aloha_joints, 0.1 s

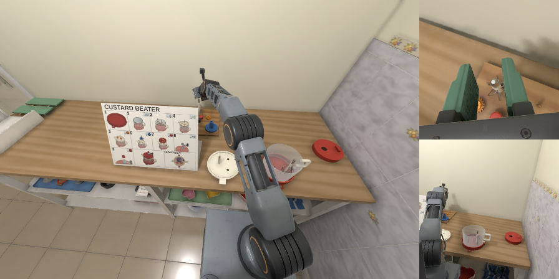R joints -21 55 48 19 25 158, 763 297 164, 69 41 -59, 51 -86 0, 28. Torso joints 463. Base. Camera 18 174 626, 65 5 -76, 8 -100 0
[-0.367, 0.960, 0.839, 0.323, 0.433, 2.752, 0.30, 0.463, 0.000, 0.000, 0.000]

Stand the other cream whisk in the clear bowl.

[-0.367, 0.985, 0.820, 0.328, 0.422, 2.746, 0.30, 0.463, 0.000, 0.000, 0.000]
